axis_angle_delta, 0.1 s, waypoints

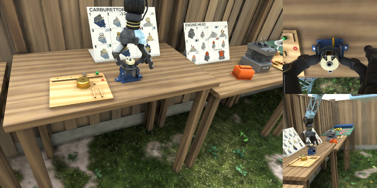R 767 -398 81, -2 2 -100, 3 -100 -2, 50, tips 0 -38 160, 30 100 174, 0 35 161, -30 100 174. Camera -36 -156 503, 76 -30 -58, -31 -95 9

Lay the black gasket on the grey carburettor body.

position: 0.0 0.0 0.0; rotation: -0.63 -0.78 -0.02 0.5; gripper: 5.1; thumb: 0.0 0.0 0.1; index: 0.0 0.0 0.0; middle: 0.0 0.1 0.1; ring: 0.0 0.0 0.0
